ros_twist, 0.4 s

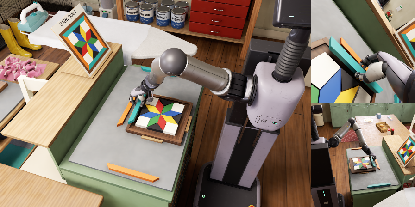R 30 -560 921, 0 6 -100, -4 -100 -6, 16, tips 12 25 104, 19 53 105, 5 54 105, -8 36 47. Base. Camera 870 -234 1846, -67 -19 -71, -27 96 0

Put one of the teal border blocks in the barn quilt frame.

twist: {linear: {x: 0.001, y: 0.000, z: -0.017}, angular: {x: -0.05, y: -0.04, z: -0.02}}
gripper: {position: 0.002}
thumb: {thumb_x: 0.000, thumb_y: 0.000, thumb_z: 0.000}
index: {index_x: 0.000, index_y: 0.000, index_z: 0.000}
middle: {middle_x: 0.000, middle_y: 0.000, middle_z: 0.000}
ring: {ring_x: 0.000, ring_y: 0.000, ring_z: 0.000}
cmd_vel: {linear: {x: 0.000, y: 0.000}, angular: {z: 0.000}}
